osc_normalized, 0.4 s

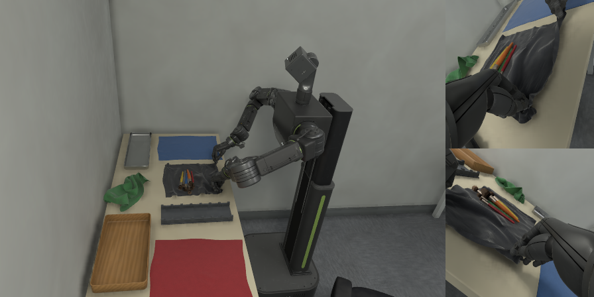R 376 -217 43, 23 19 -96, 97 8 24, 0, tips 11 45 103, 18 39 104, 2 44 108, -11 38 102, -23 40 92. L 389 -13 23, -8 -2 -100, -81 59 5, 0, tips 13 -38 104, 18 -42 105, 6 -40 104, -10 -38 103, -23 -40 92. Base. Camera 636 1297 1069, -16 -84 -52, -99 14 7

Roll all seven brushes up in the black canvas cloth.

[-0.091, 0.004, -0.097, 0.003, 0.040, -0.003, 1.00, 0.000, 0.000, 0.000, 0.000, 0.000, 0.000, 0.000, 0.000, 0.000, 0.000, 0.000, 0.000, 0.000, 0.000, 0.000, -0.046, 0.039, -0.054, 0.014, 0.004, -0.089, 1.00, 0.000, 0.000, 0.000, 0.000, 0.000, 0.000, 0.000, 0.000, 0.000, 0.000, 0.000, 0.000, 0.000, 0.000, 0.000, 0.000, 0.000, 0.000]
